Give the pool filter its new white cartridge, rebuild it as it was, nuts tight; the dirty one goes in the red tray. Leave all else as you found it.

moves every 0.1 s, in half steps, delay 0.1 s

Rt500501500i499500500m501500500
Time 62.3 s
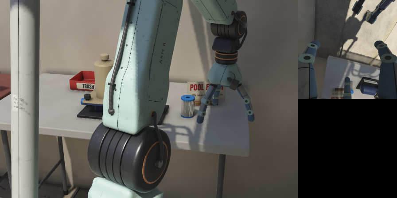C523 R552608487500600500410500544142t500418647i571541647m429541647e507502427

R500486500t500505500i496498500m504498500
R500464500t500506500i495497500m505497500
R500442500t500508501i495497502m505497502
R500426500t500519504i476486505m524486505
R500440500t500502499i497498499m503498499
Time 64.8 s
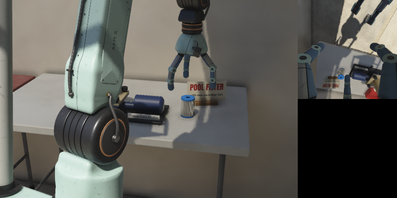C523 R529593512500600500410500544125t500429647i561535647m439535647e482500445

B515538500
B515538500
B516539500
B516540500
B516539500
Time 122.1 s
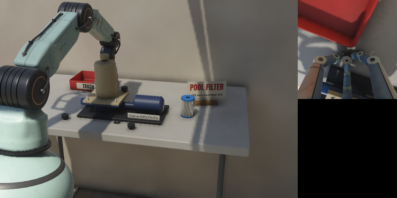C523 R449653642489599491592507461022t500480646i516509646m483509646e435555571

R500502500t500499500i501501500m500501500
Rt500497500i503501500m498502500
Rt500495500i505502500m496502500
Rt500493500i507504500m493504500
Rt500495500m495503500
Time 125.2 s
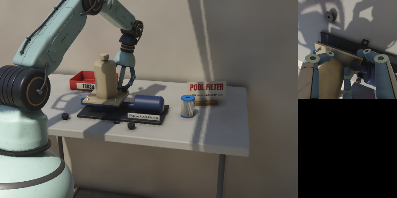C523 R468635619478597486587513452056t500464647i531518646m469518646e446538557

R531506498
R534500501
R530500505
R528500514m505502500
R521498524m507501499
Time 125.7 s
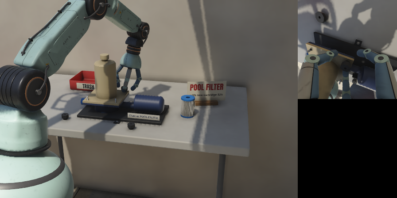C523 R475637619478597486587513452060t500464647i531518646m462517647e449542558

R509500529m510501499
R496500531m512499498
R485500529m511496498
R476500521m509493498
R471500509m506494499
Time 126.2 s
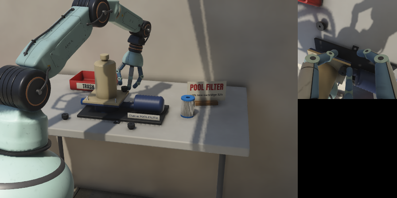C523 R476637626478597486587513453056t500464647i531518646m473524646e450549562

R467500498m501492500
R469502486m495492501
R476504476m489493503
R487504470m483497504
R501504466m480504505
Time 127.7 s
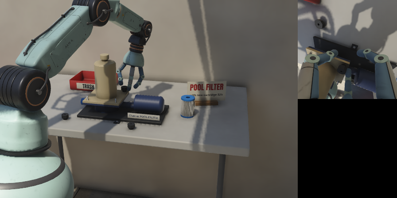C523 R477636624478597486587513453061t500464647i531518646m464524647e451548561

R470500511m507491498
R466500499
R468502488m497492501
R474504475m490494503
R486506467m485498504
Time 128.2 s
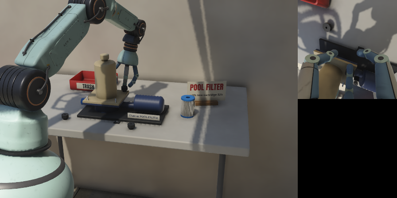C523 R470636625478597486587513453046t500464647i531518646m485514642e448546562

R501506466m480502505
R514504472m482508505
R523502480m484507503
R528500492m491506501
R527500502m500506500
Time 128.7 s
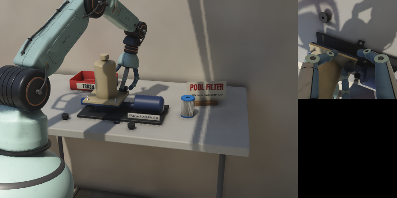C523 R473636619478597487587513452059t500464647i531518646m461514647e448541558

R524500513m506502499
R517500520m509502499
R508500528m510499499
R498500530m512499499
R485502527m513495498
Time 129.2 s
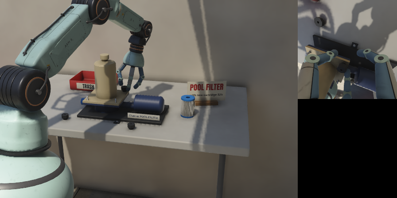C523 R477636623478597486587513453062t500464647i531518646m462524647e451546560

R476500521m511492498
R470500511m509492498
R466500499m502490499
R469502486m496491500
R476504476m490493502
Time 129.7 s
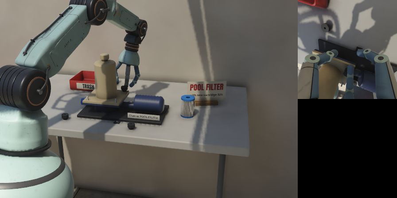C523 R472636626478597486587513453048t500464647i531518646m484518643e448547562

R487504470m485498504
R499504467m483505505
R514504472m484509505
R523502480m486508503
R528500490m491508502
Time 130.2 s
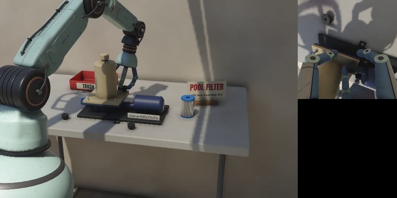C523 R471636619478597486587513452056t500464647i531518646m466511647e447541559

R528500498m496507501
R528502498m503506500
R524502494m506500499
R512500495m507500499
Rm505499499
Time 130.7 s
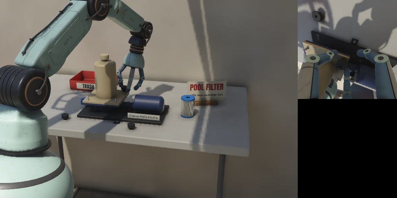C523 R478636618478597487587513452059t500464647i531518646m464519647e451543558

R500500500
Rm502499500
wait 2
R497500519
R494500534
R491502537
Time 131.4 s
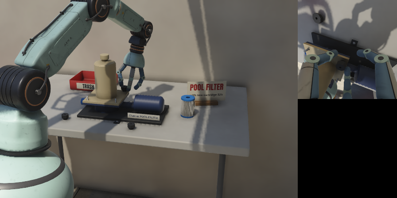C523 R478636620478597486587513452056t500464647i531518646m468519647e451544559

R486500531
R479500521
R473500513m503493499
R468500504m502491499
R467502492m498490500
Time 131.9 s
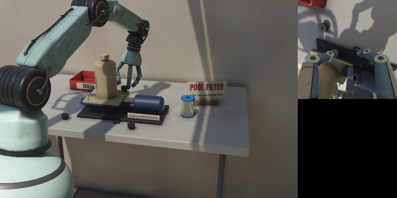C523 R474636626478597486587513453056t500464647i531518646m476527646e449549562

R470504482m492489501
R477506472m485491503
R492508467m479497505
R508506467m479503505
R520502475m483504503
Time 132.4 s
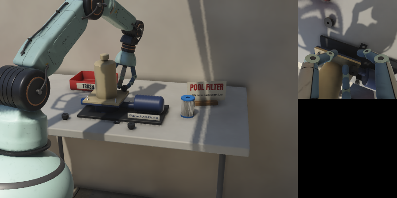C523 R469636621478597486587513453052t500464647i531518646m471510645e447542560

R524500484m490506501
R525500495m502505500
R524500505m508505499
R522500514m509503499
R517500523m508500499
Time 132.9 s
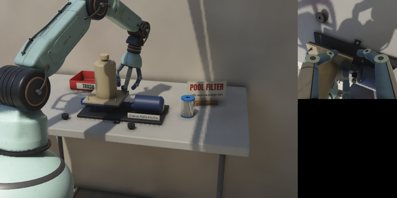C523 R476636619478597486587513452060t500464647i531518646m461518647e449542558

R506500529m510499499
R495500530m510497499
R483500525m510494498
R474500520m508492498
R469502508m506493499
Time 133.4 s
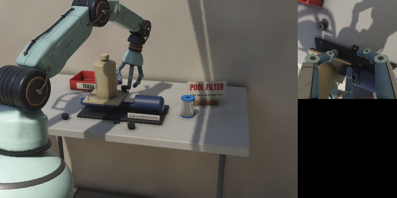C523 R476636626478597486587513453056t500464647i531518646m472523646e450549562

R467502498m501494500
R471502485m495494501
R476504476m489495503
R487506470m483499504
R499506467m479503505
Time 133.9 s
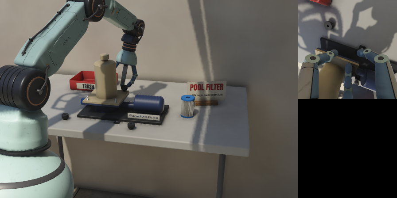C523 R469635624478597486587513453045t500464647i531518646m483510642e447544561

R515504471m481508505
R523502477m484507503
R528500490m492509502
R527500502m501505500
R524502513m507502499
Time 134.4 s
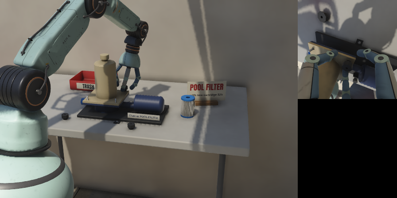C523 R474636619478597487587513452061t500464647i531518646m460517648e448541558

R518500519m508500499
R509500526m509499499
R499500528m510498498
R486500528m510495498
R477500523m509492498
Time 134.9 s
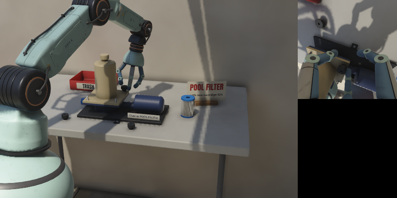C523 R477636624478597486587513453060t500464647i531518646m466524647e451547561

R473500513m508492498
R469502502
R468502491m498495500
R473504479m492495502
R484504470m487499504
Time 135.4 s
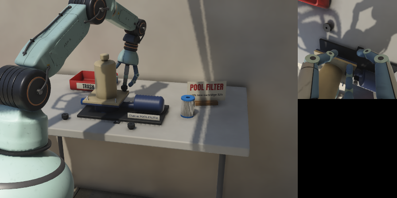C523 R471635626478597486587513453047t500464647i531518646m484517642e448547562

R494506468m484502505
R497504470m485507505
R494500473m489506503
R501496477502504494500m497505500
R513494479505506491500m503503499
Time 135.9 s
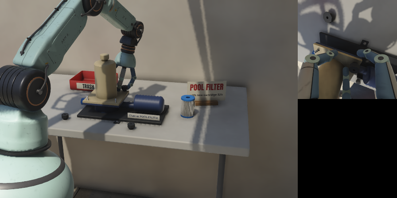C523 R468636618478597487587513452058t500464647i531518646m464516648e446539558

R518494479506508490500m505502499
R519494482506508490500t500505500i497498500m507499499
R515494486505506491500
R509496489504504493500t500505500i497498501m505498500
R505498494t500505500i497498500m504498500
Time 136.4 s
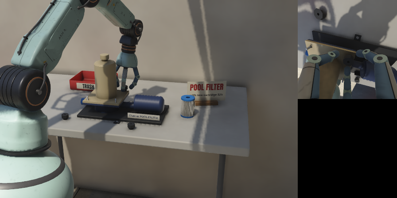C523 R473634614486599493584508447050t500469646i529516646m471517646e445531552

Rt500505500i496498500m504498500
Rt500505500i496498500m504497500
Rt500505500i496498500m504497500
Rt500505500i496498500m504497500
Rt500505500i496498500m504498500
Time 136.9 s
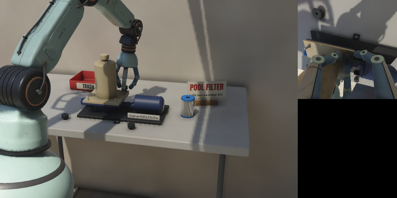C523 R473634613488599494584507447038t500475646i524514646m476514647e445530551

Rt500505500i496498500m504498500
Rt500505500i496498500m504498500
Rt500499500i496498500m504498500
Rt500499500i496498500m504498500
Ri501500500m502499500
Rt500507498i494496497m506496497
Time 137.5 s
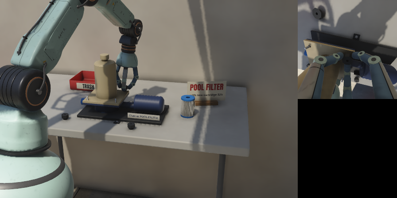C523 R473634613488599494584507447026t500480647i519511647m482510647e445530551

Rt500513495i487493493m513493493
Rt500513494i485492492m514492492
R500500500500498500500
R501500498500486500500i486493494
R500498500500474500500t500511495
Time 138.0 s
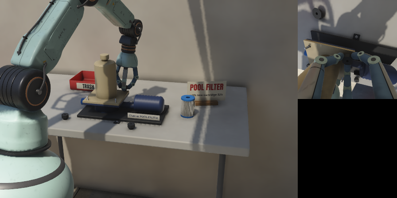C523 R473634613488599494585507447023t500482646i518510646m483510646e445530551

R500494500500468500500t500512495i485493493m514492492
R500492500500470500500t500513494i484492492m515491492
R500494500500480500500t500511495i486493493m513493493
hold
hold
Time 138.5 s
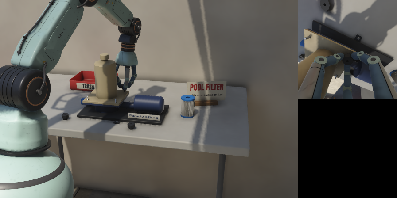C523 R473633613489599491595507469023t500482646i518510646m483510646e444530552

R500498500
R500494500
R500484500
R502478501
R503476508501490498500
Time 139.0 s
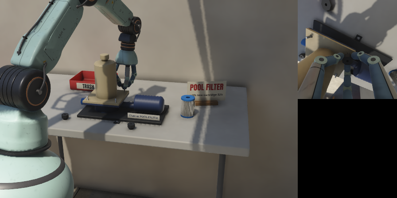C523 R473631613489599491595507469023t500482646i518510646m483510646e444530552

R503480518501480498500
R505496531500472500500i486494493m514492493
R507514541500468500500
R510524543501466498500
R508528542501466498500
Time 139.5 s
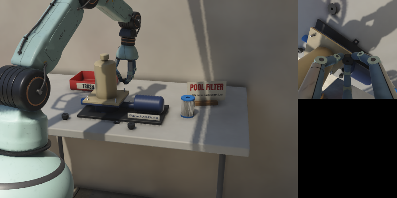C523 R475629619492599489599507488023t500482646i517510646m483510646e444534555

R507530541500466500500
R508532539500468500500
R510534538501468498500
R507536535500466500500
R505538534500466500500
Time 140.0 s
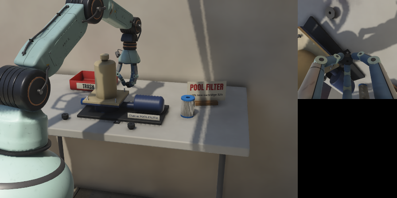C523 R477637630496599487598506519023t500482646i517511646m483510646e446548564

R506540529500468500500
R506540521500470500500
R504540514500474500500t500511495m515493493
R502540507500484500500
R500536503
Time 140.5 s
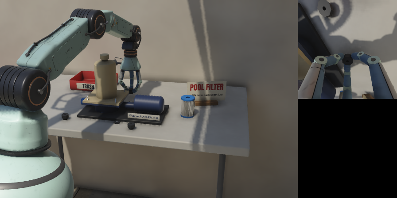C523 R479646637499599486589507545023t500482646i517511646m483510646e446562570

R500526500
R498514499t500508497i490495496m511495495
R498506499t500503499i497498499m504498499
Rt500499500i501501500m499501500
Rt500497500i503501500m497501500
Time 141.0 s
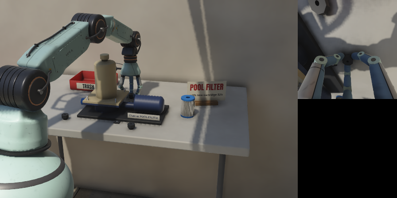C523 R479653637500599486587507549023t500482646i517511646m483510646e446565571

Rt500495500i504502500m496502500
R500502500t500491500i507504500m494503500
Rt500493500i508504501
Ri508504501m497502500
R500498500t500495500i510505501m496502500
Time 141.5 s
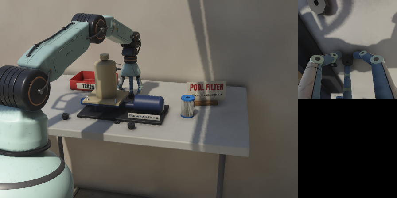C523 R479653637500599486587507549037t500473646i522514645m477513647e446565571

R500492500i510505501m497502500
R500480500i509504501
R500464500i500500501
R498448496501502498500i496498500
R495430490503506500500i495497500
